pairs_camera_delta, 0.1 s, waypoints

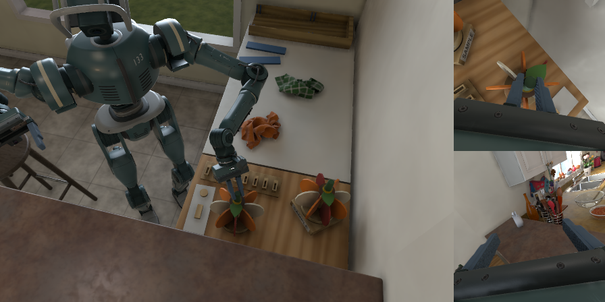R -483 17 728, 58 71 -40, -81 55 -20, 110. L 36 147 1086, 25 90 34, -91 34 -23, 20. Base. Camera 1967, 0 -58 -81

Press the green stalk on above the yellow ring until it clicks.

R: position x=+0 y=+0 z=+0 | L: position x=-1 y=-1 z=-2 rotation rx=-0.2 ry=+0.0 rz=+0.7 grip=+13 | base forward=+0 left=+0 turn_left=+0.0
